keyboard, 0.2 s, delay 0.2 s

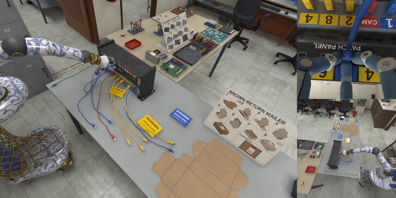R -195 757 939, 54 64 55, -44 -33 83, 9, tips 0 -16 146, 14 10 146, -4 2 145. Base. Camera 944, 6 77 64, 100 -8 0

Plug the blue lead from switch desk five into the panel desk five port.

> a4 f1 s4 z6 middle -2 1 1
